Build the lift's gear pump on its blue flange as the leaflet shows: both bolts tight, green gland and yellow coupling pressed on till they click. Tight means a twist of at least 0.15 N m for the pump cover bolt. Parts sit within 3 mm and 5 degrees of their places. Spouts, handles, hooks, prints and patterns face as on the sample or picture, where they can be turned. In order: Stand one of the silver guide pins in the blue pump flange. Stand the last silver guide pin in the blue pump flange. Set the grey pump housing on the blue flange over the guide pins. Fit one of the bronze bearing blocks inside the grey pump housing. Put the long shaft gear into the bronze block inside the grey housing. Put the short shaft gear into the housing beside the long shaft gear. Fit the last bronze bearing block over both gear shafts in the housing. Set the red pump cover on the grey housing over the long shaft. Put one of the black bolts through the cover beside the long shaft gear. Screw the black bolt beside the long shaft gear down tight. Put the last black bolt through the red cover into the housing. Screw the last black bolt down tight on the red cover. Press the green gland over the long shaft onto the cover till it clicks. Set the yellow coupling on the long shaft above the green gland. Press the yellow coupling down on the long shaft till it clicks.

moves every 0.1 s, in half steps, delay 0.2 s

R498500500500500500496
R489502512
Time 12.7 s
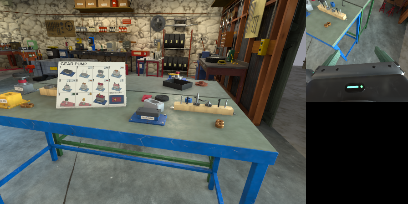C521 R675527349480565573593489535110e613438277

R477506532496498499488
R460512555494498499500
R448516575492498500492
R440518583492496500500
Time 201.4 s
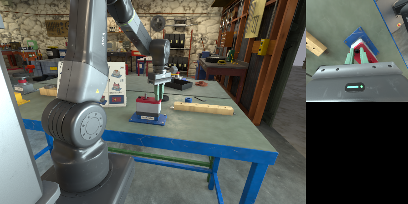C521 R506560424500600500429500429012e462443368

R500498500502546501500
R500498500500588500500
R500498500500608500500
R500498500500612500500
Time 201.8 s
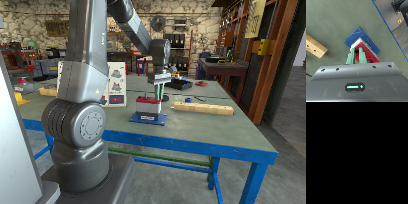C521 R506560424500600500420500440012e462443368

R500498500500612500500
R500498500500614500500
R502498501500614500500
R502498501500612500500
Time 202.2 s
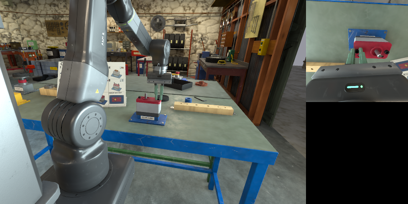C521 R506560424500600500401500516012e462443368

R503498499500612500500
R503498499500614500500
R503498499500614500500
R503498499500612500500
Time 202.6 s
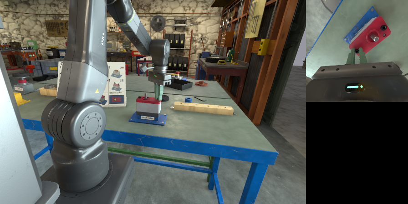C521 R505560424500600500445500583012e462443368

R503498499500612500500
R503498497500614500500
R501498498500614500500
R499498497498614499500
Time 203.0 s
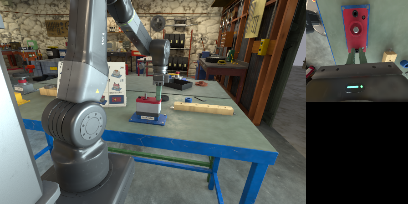C521 R506560424500600500524500597012e462443368

R498498499500614500500
R500498500500614500500
R500498500501614498500
R499498502501606498500
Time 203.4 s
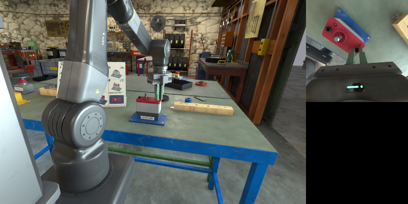C521 R506560424500600500588500548012e462443368

R502498501501568498500
R502498501500528500500
hold
hold
